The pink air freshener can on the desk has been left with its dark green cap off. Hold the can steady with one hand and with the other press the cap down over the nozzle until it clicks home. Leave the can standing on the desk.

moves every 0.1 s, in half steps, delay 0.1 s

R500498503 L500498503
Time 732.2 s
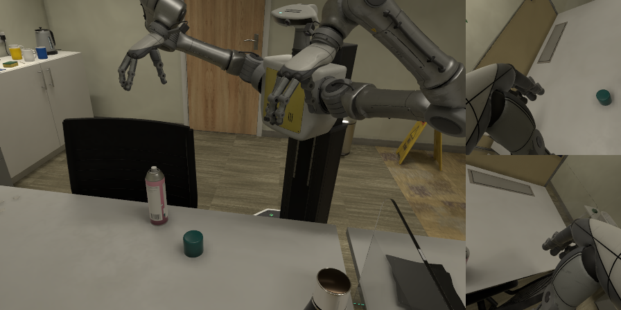C527 R433559489500600500419500441104t509490633i525612635m507613635r489613631e432534584 L532554414500600500581500559104t509510633i525388635m506387635r489387631e624549414

Re505484504
Re517454515
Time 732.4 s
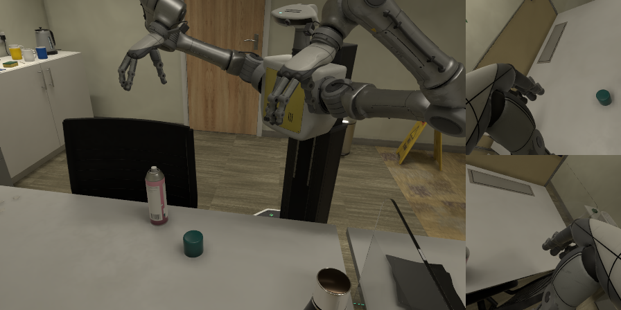C527 R433559489500600500419500441104t509490633i525612635m507613635r489613631e432534584 L532554414500600500581500559104t509510633i525388635m506387635r489387631e624549414

R502498504e523438522 L502498504
Re529434521
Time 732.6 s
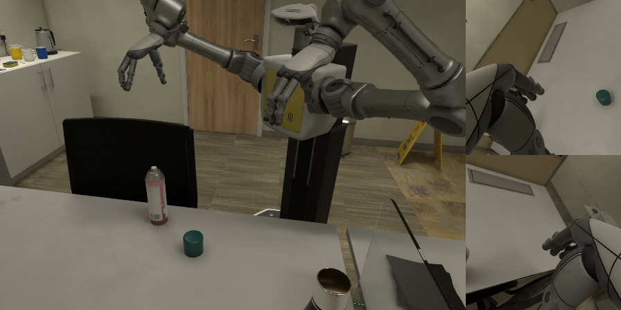C527 R433559489500600501419500441104t509490633i525612635m507613635r489613631e434530586 L532554414500600500581500559104t509510633i525388635m506387635r489387631e624549414

Re533436517
Re535438513
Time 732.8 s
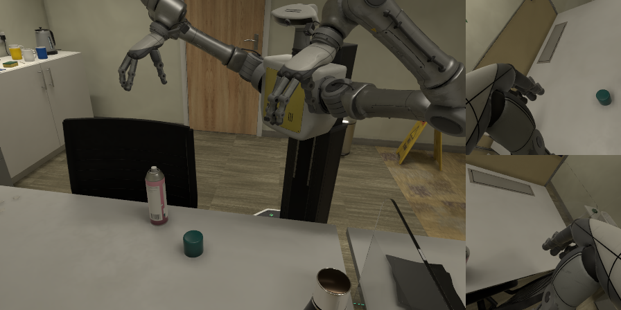C527 R433559489500600501419500441104t509490633i525612635m507613635r489613631e437523588 L532554414500600500581500559104t509510633i525388635m506387635r489387631e624549414

Re537438510
Re540438507
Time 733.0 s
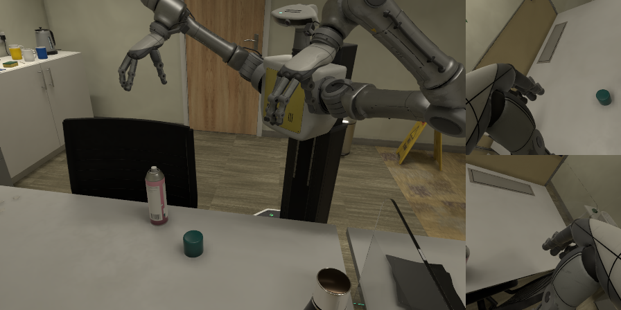C527 R433559489500600501419500441104t509490633i525612635m507613635r489613631e441516590 L532554414500600500581500559104t509510633i525388635m506387635r489387631e624549414

Re543442502
Re546444499
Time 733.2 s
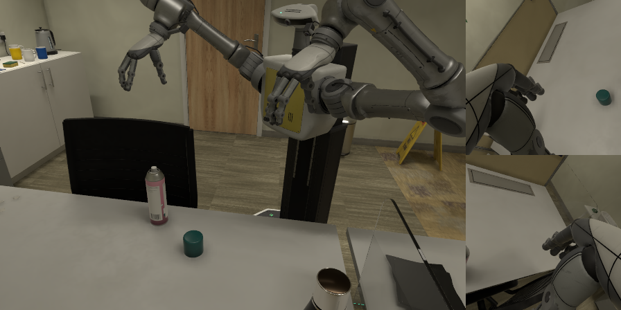C527 R433559489500600501419500441104t509490633i525612635m507613635r489613631e445509591 L532554414500600500581500559104t509510633i525388635m506387635r489387631e624549414

Re546446494
Re549446491
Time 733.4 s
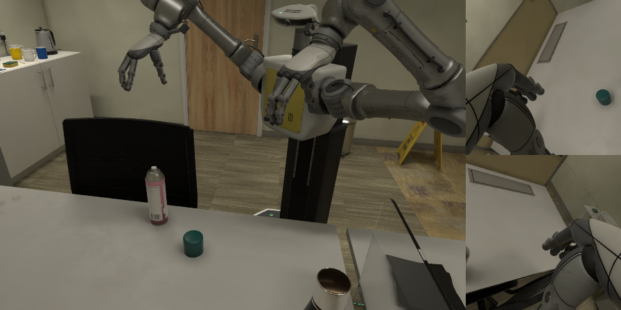C527 R433559489500600501419500441104t509490633i525612635m507613635r489613631e450503591 L532554414500600500581500559104t509510633i525388635m506387635r489387631e624549414

Re551450488
Re538464489
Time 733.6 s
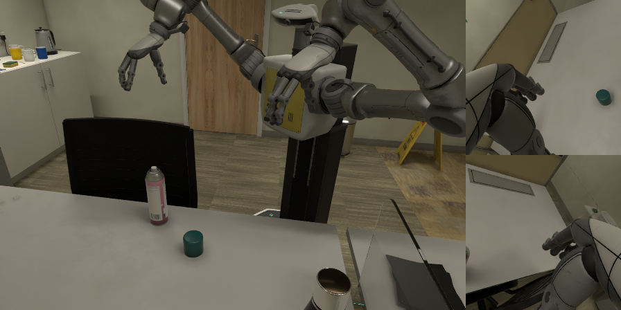C527 R433559489500600501419500441104t509490633i525612635m507613635r489613631e455497591 L532554414500600500581500559104t509510633i525388635m506387635r489387631e624549414

hold
hold
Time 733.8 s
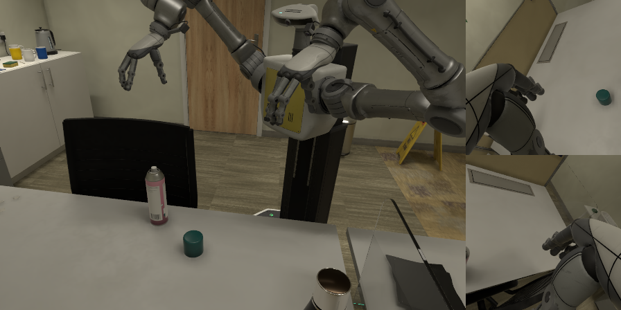C527 R433559489500600500419500441104t509490633i525612635m507613635r489613631e460493590 L532554414500600500581500559104t509510633i525388635m506387635r489387631e624549414

hold
R508510486500498500500t500503501i500497501m500497500r500497500 L492506504502500501500t500497501i500503501m500503500r500503500
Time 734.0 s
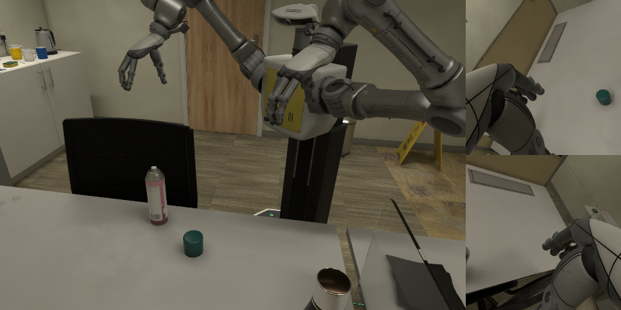C527 R433559489500600500419500441104t509490633i525612635m507613635r489613631e460492590 L532554414500600500581500559104t509510633i525388635m506387635r489387631e624549414

R517524467500494500500t501506501i500494501m500493500r500493500 L485516507502498504500t501494501i500507501m500507500r500507500
R526542445500492500500t501509500i500491500m500490500r500491500 L476530505505496506500t501491500i500510500m500510500r500510500
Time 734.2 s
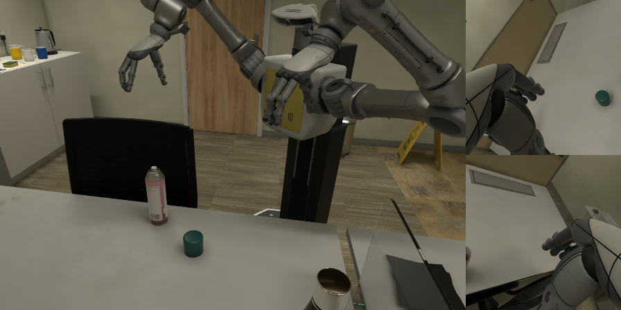C527 R434560487500600500420500440103t509491633i525611635m506611635r489611631e460493589 L531555414499600501581500559103t509509633i525389635m506389635r489388631e624550414

R532554429498490499500t502510500i500491500m500495500r500495500e500518426 L470540507508496509500t501496500i500503500m500505500r500505500
R537558423496488499500t500508501i500497500m500498500r500496500e502520420 L468546506508496509500t500498499i500502499m500504500r500504500
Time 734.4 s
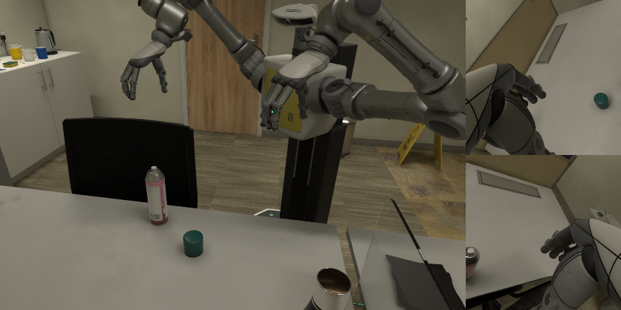C527 R437565480500600501422501438090t510498634i525604636m506604635r489605631e460494583 L528558415497600503580501560090t510502634i525397636m506396635r489395631e623551414

R539560424497488500500t500499500i500501500m500499500r500499500 L471548506507496510500t500499500i500501500m500501500
R539558427497488500500t500501500i500498500m500496500r500496500 L476550509507496510500t500491501i500506500m500503500
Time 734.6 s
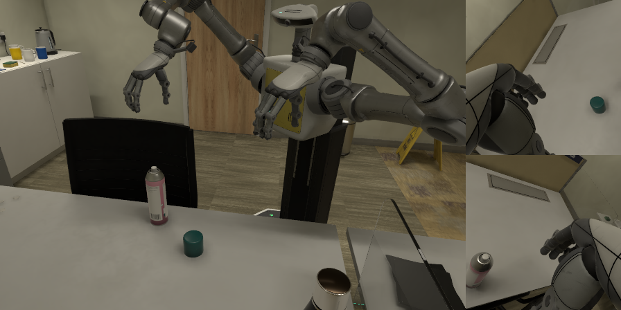C527 R441572471501600500425500434084t511502635i525602636m506604635r489604631e460496575 L524564415494600506579501561089t510502634i525396636m506397635r489396631e623554413

R542560426497488498500t500511500i500494500 L480552507508496509500t500498500i500501500m500501500
R541562428497488498500t501527499i499486501m500493500 L484552505508494509500t500494500i500503500m500502500
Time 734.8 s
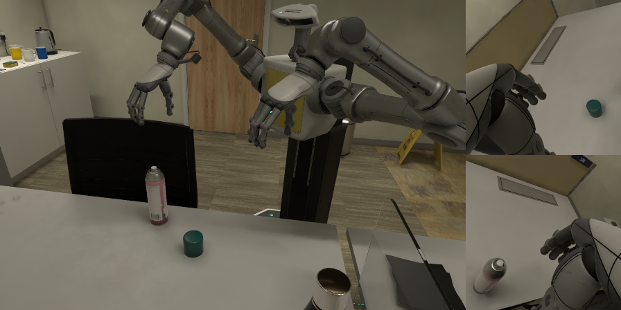C527 R445578463501600500427501431083t511502634i525601636m506602635r489602631e460499566 L522569416490599509578502562083t511498634i525399636m506398635r489397631e623556413

R541564428497490500500t500498499i500501499m500499500 L488554503509494512500t500503499i500499500m500499500
R542564429497490500500i500504499e515542419 L494556505509496512500i500499500m500499500
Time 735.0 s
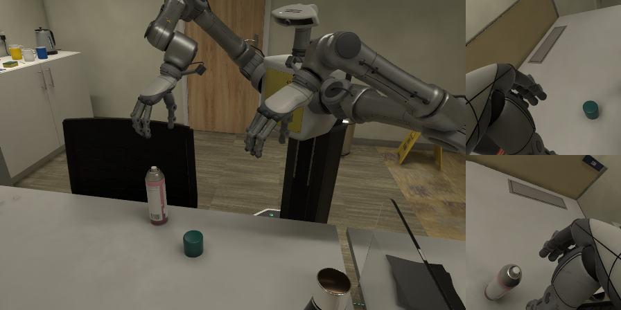C527 R449585456502600500430501428062t513517635i524593636m506598635r489601631e460503559 L520575416487598512577502564081t511496634i525400636m506399635r489397631e624559413

R545564429496488499500e517548420 L499556504508496509500m500499500
R544562430496488499500t499494500e516554425 L503556502508496509500
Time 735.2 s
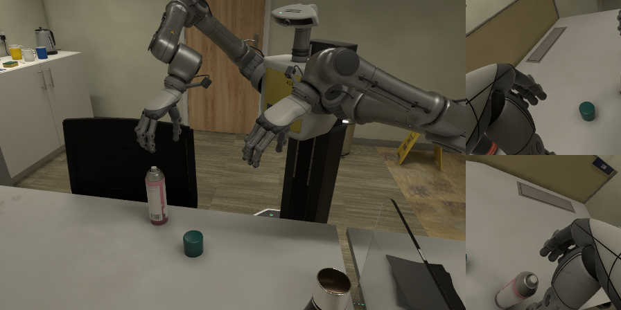C527 R453592448502600500433501426078t511505634i525599635m506599635r489601631e462507550 L519581416483597515576503565084t511499634i525399636m506398635r489397631e628561414

R543566432498488499500e515560426 L504558501508496509500
R543566432498488499500 L510558500508494509500
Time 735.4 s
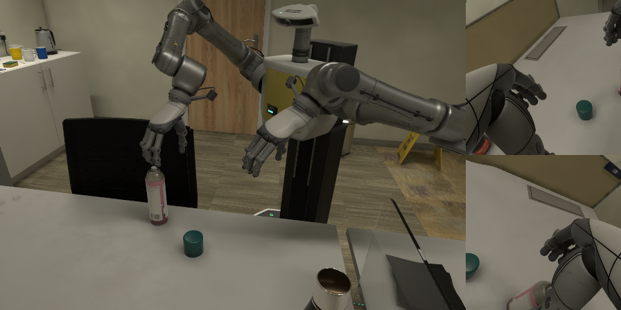C527 R458599440502600499436501423081t511502634i525599635m506600635r489601631e464512542 L519588416480596518575503567085t510500633i525399636m506398635r489397631e631563415

R544566433496488499500 L513556500507494510500
R546566434496490499500 L517556500507496510500
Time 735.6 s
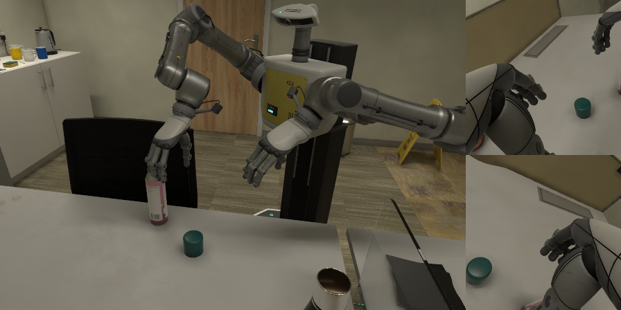C527 R462606433503600500440501420081t511502634i525600635m506600635r489601631e465518535 L520594416477595520573503568085t510500633i525399636m506398635r489397631e635564417

R545564436496490499500 L517554500508496509500
R545566439497488500500 L520554500508496509500e531546515
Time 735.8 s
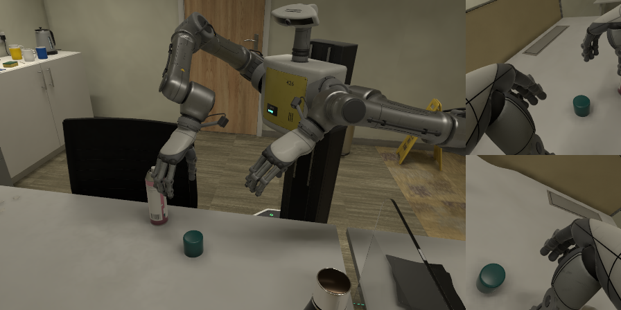C527 R467613426503600499443501418081t511502634i525600635m506600635r489601631e468525528 L522600416473594522572504569085t510500633i525399636m506398635r489397631e639566419

R542562444497488500500 L521550498507496508500
R532546457497492500500 L518536499505496506500
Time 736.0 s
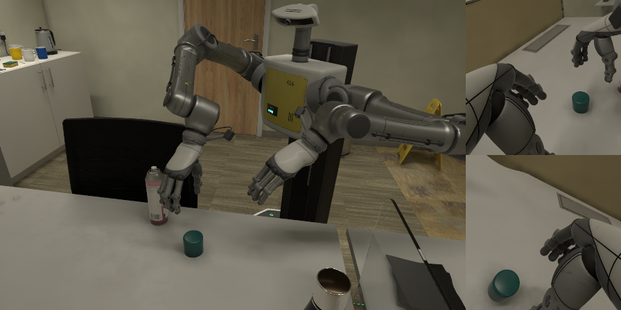C527 R472620419503600499447501415081t511502634i525600635m506600635r489601631e470533522 L523606415470592525571504570085t510500633i525399636m506398635r489397631e642570420

R521528475 L512520501
R509510492497498500500 L505508504502498501500
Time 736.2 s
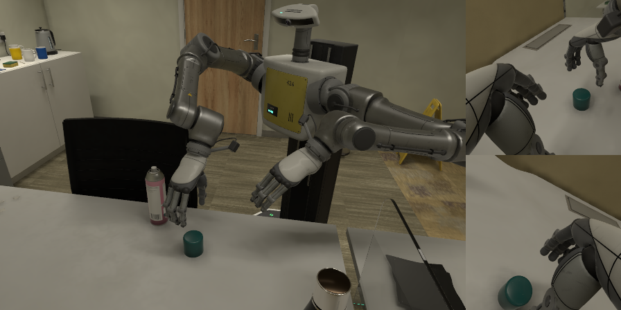C527 R475625414503600499449501414081t511502634i525600635m506600635r489601631e473540518 L525609415467591526570504572085t510500633i525399636m506398635r489397631e645574422

hold
R499498502
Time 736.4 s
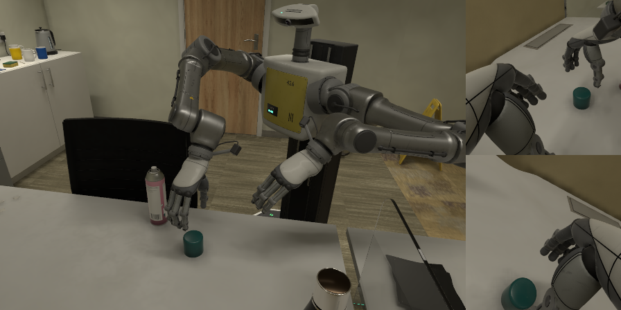C527 R476626414503600499449501414081t511502634i525600635m506600635r489601631e474542517 L525610415467591526569504572085t510500633i525399636m506398635r489397631e646575423

hold
hold
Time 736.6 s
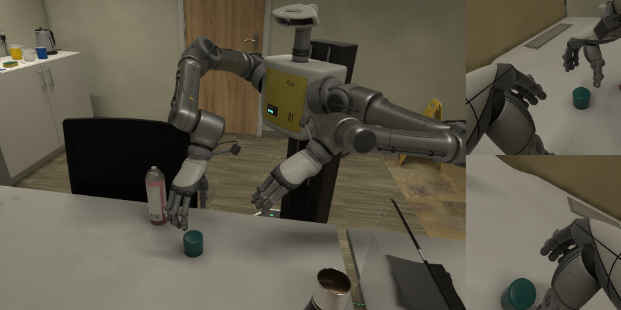C527 R476626414503600498450500414081t511502634i525600635m506600635r489601631e474542517 L525610415467591526569504572085t510500633i525399636m506398635r489397631e646575423

hold
R501496506 L502496504
R500494507 L502496507
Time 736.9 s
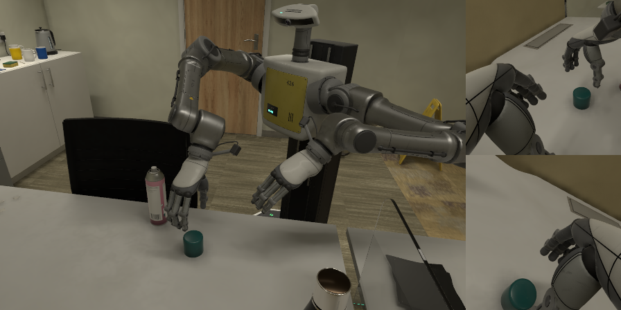C527 R476626413503600498450500414081t511502634i525600635m506600635r489601631e474542517 L525610415467591526569504572085t510500633i525399636m506398635r489397631e646575423

L501496506
hold
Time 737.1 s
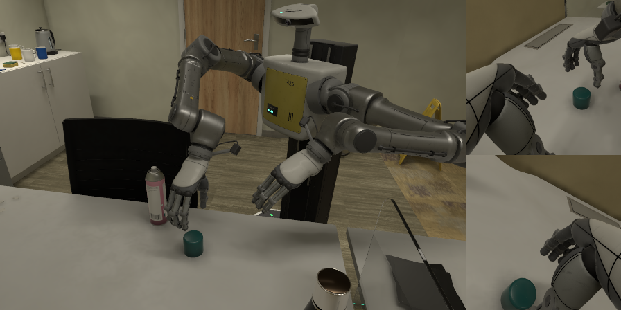C527 R476626414503600498449500414081t511502634i525600635m506600635r489601631e474542517 L525610415467591526569504572085t510500633i525399636m506398635r489397631e646575423

hold
hold
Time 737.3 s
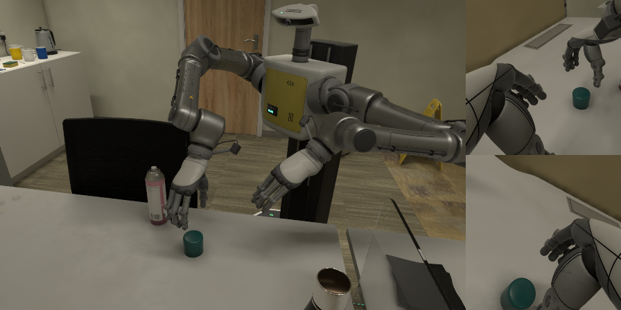C527 R476625414503600498449500414081t511502634i525600635m506600635r489601631e474541517 L525610415467591526569504572085t510500633i525399636m506398635r489397631e646575423

R502536501t500502500i500496500m500496500r500497500
R503572500t501504500i500494500m500495500r500495500
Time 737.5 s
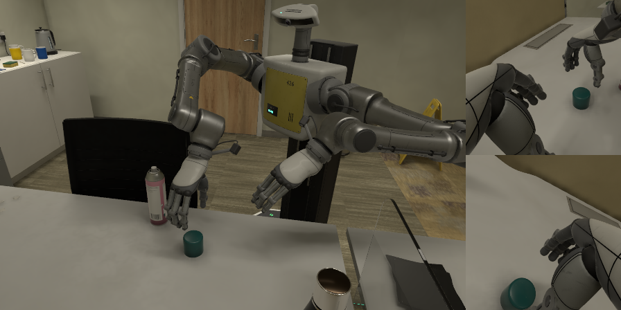C527 R476626414503600498449500414081t511502634i525599635m506600635r489600631e474542517 L525610415467591526569504572085t510500633i525399636m506398635r489397631e646575423

R506594499i500494500m500495500r500495500
R506588499497500500500t501504500i500494500m500495500r500495500
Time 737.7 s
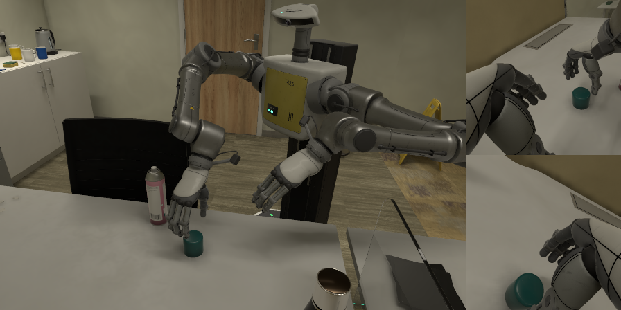C527 R476635413504600499450501414075t511505634i525595635m506596635r489597631e474547515 L525610415467591526569504572085t510500633i525399636m506398635r489397631e646575423

R503566502t501504500i500494500m500495500r500495500
R503538502i500494500m500495500r500495500
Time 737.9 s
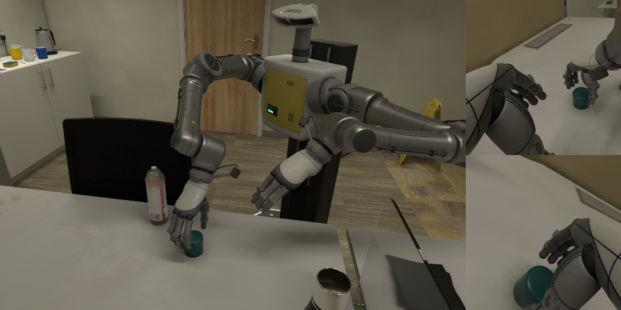C527 R476645413504600498450500414069t511507634i525592635m506593635r489594631e475553514 L525610415467591526569504572085t510500633i525399636m506398635r489397631e646575423

R500514503t501504500i500495500m500495500r500495500
R502504504t501504500i500495500m500495500r500495500
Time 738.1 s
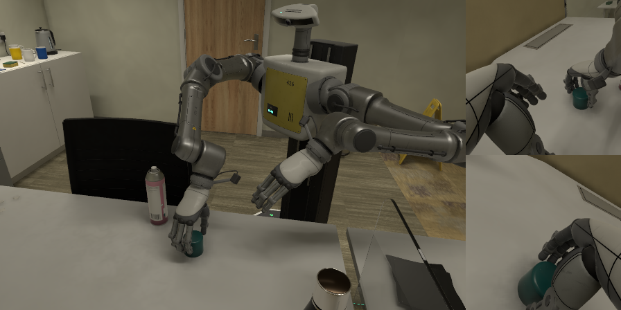C527 R476648413504600498450500414064t512509634i525588635m506590635r489591631e475556513 L525609415467591526569504572085t510500633i525399636m506398635r489397631e646575423

Rt501504500i500495500m500495500r500495500
Rt501504500i500495500m500495500r500495500
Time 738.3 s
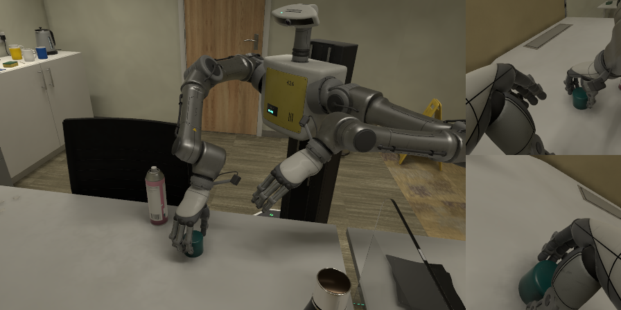C527 R476648413503600497450500414058t512511634i524585635m506587635r489588631e476556513 L525610415467591526569504572085t510500633i525399636m506398635r489397631e646575423

R500498503t501504500i500495500m500495500r500495500
Rt501505500i500496500m500495500r500495500
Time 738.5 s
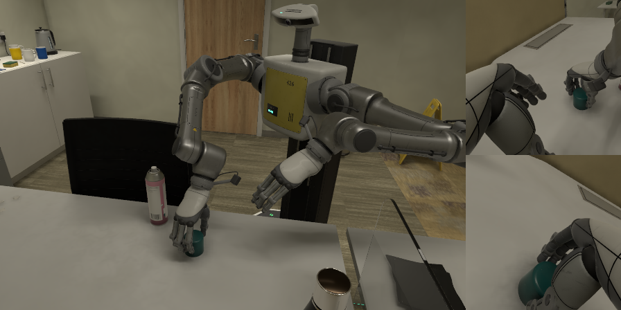C527 R476648413503600497450499414053t512513634i524582635m506584635r489585631e476556513 L525610415467591526569504572085t510500633i525399636m506398635r489397631e646575423

Rt500499500i500496500m501500500r500495500
Rt500499500i500496500m500501500r500495500
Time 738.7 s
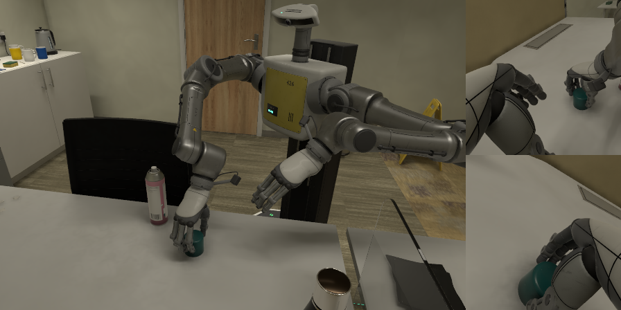C527 R476648413503600497450499414051t513514634i524579635m506583636r489582631e476557513 L525610415467591526569504572085t510500633i525399636m506398635r489397631e646575423

R500494503i500496500r500495500 L498500506
R502474504500502500500t500502500i500501500m500499500r500496500e506486499 L491510518503500502500
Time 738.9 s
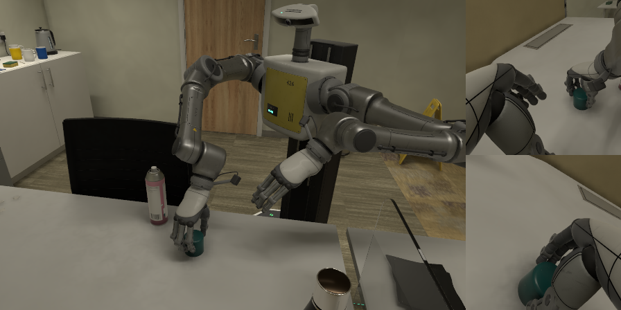C527 R476648413503600497450499414052t512513634i525577635m507584636r489579631e476557513 L525610415467591526569504572085t510500633i525399636m506398635r489397631e646575423

R502450504500504500500t501518498i500494499m500495499e506468502 L478524533505498506500
R501418506500506500500t503533494i499486496m500490498r500496499e501450508 L460540550507494510500
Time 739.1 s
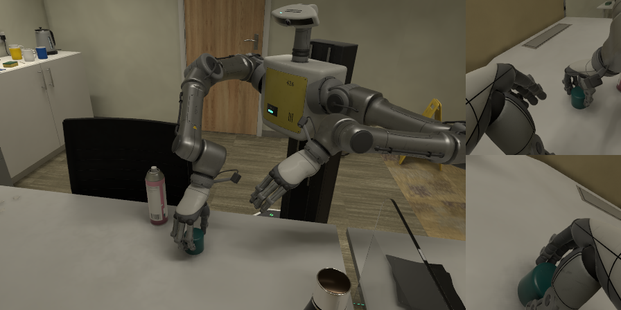C527 R476645413503600497449499414052t512513634i525577635m507584636r489577631e476555513 L524611417466590528569504572085t510500633i525399636m506398635r489397631e646575422

R496398509500508500500t504542489i498479494m500488497r500493498e497440515 L443548560510492513500
R487388518500510500500t503539489m500487496e493430522 L429548562512492514500
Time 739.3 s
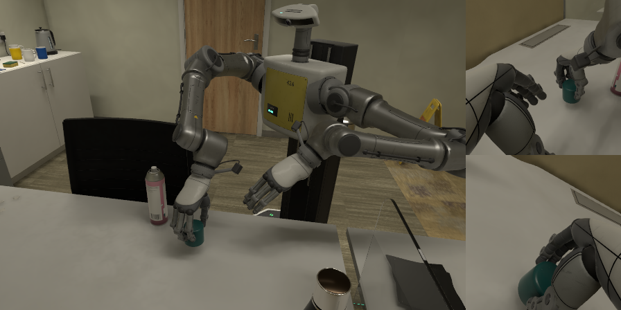C527 R477636413503600497447499415046t513517634i525576635m507583635r489577632e476549514 L519616423462588529567504574085t510500633i525399636m506398635r489397631e643580421

R482390524501510498500t504540488i498477493m499485496e490432527 L417540558514494515500
R473394533501510498500t503539488i498477493 L406530550514494515500
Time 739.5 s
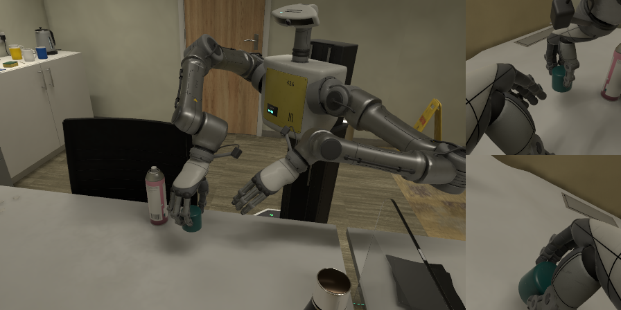C527 R475625415503600497444499417044t513519634i525576635m507581635r489576631e476541516 L511621429457584533565504576085t510500633i525399636m506398635r489397631e637589419

R464400543501510498500t503538488 L400520541512492514500
R451412553500510500500t503539488 L397512531512492514500
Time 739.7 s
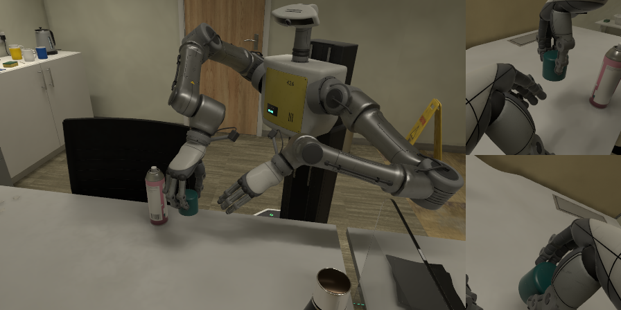C527 R472614418503600497441499420043t513519634i525574635m506581635r489576631e474533520 L500624434452580536563503577085t510500633i525399636m506398635r489397631e627600417

R441424563500510500500t503539488r500494499 L395504524512492514500e394578506
R435440571503508500500t503539488 L393496513512492514500e393566510
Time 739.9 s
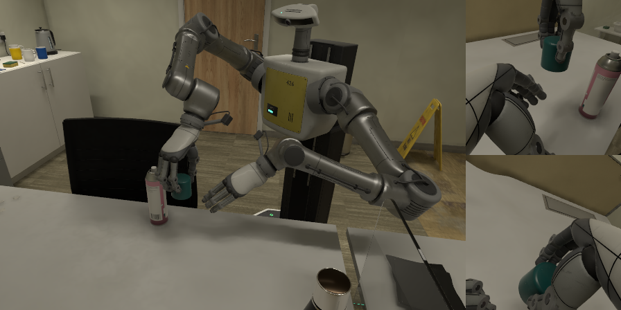C527 R467606424503600496438499422042t513519634i525574635m506580635r489576631e471525526 L489625437447576538561503579085t510500633i525399636m506398635r489397631e616608417

R429452577503508500500t503539488 L392490508512492514500e396552513
R426468577501510498500t503539488r500493498 L394486502512492514500e402540515
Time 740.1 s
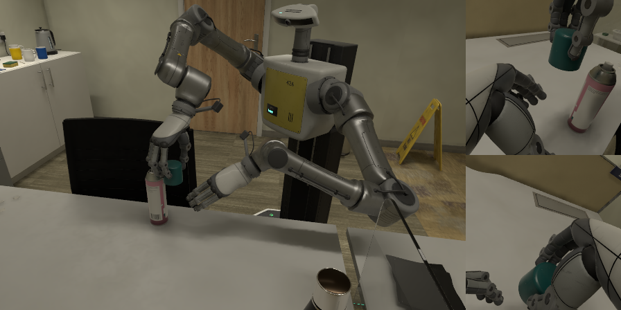C527 R460600431503600496436499424042t513519634i525574635m506580635r489575631e467520533 L478624438443571541559502581085t510500633i525399636m506398635r489397631e605615417

R428478574501510498500t503539488 L402482498512492514500
R446488557t502539488 L428484497509494512500
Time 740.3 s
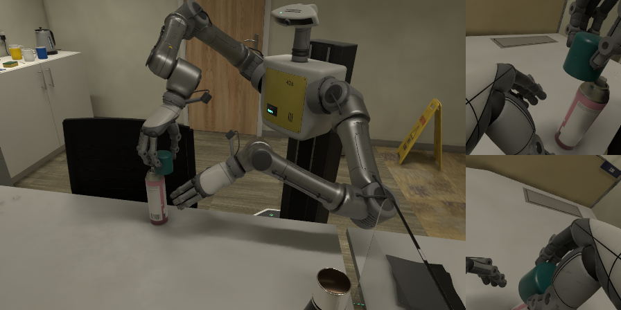C527 R452597439503600496433499426042t513518634i525574635m506580635r489575631e463516540 L466623438439567543557501582085t510500633i525399636m506398635r489397631e594619419

R465492537502504501500t502539488 L456488495504494508500
R484496518t501532491i498483495m500490497r500495499 L484494495
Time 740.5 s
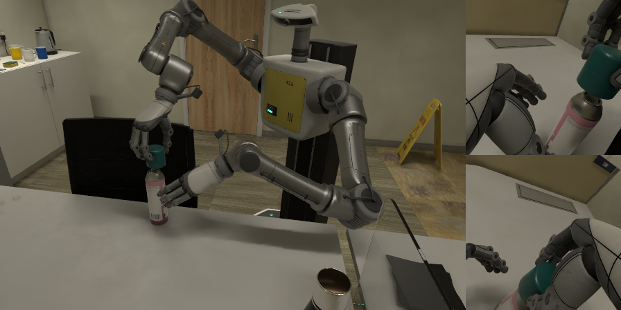C527 R446596444504600496431500427042t513518634i525574635m506580635r488575631e459514545 L459621438436563544556500583085t510500633i525399636m506398635r489397631e587621420

Rt500528493i499485496m500491498r500496499
Rt500528493 L502498501
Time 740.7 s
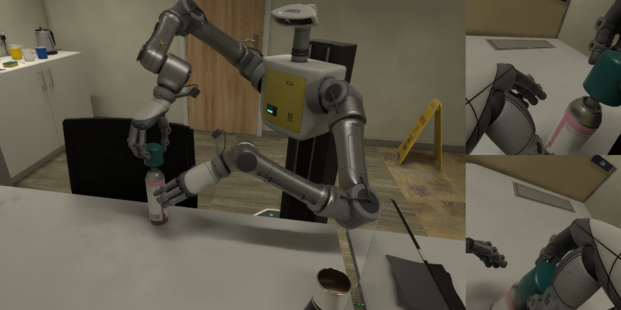C527 R445596445503600496431499428043t513518634i525574635m506580635r488575631e458514547 L458621437435562543555500584085t510500633i525399636m506398635r489397631e585622420

Rt500528493 L500498503500500500500
Rt500529493
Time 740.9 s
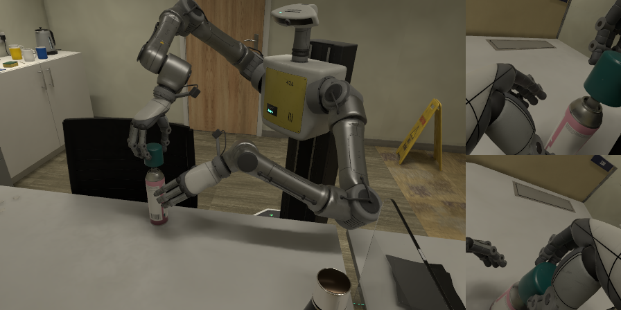C527 R445596445503600497431500428043t513518634i525574635m506580635r488575631e458514547 L458621437435562543555500584085t510500633i525399636m506398635r489397631e585622420

Rt500529493
Rt500529493r501496499
Rt500529493
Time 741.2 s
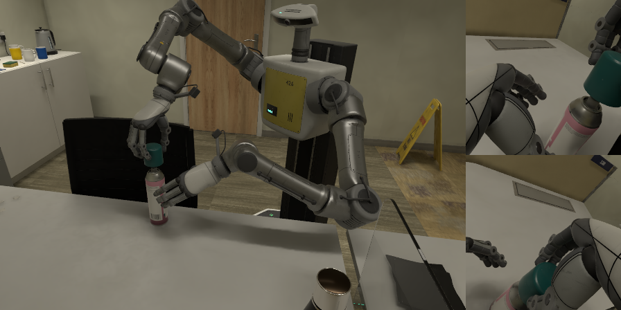C527 R445596445503600497431500428043t513518634i526574635m506581635r488575631e458514547 L458621437435562543555500584085t510500633i525399636m506398635r489397631e585622420

Rt500529493i498485496
R502498504t500529493 L502498501
Rt499529493
Rt499528493
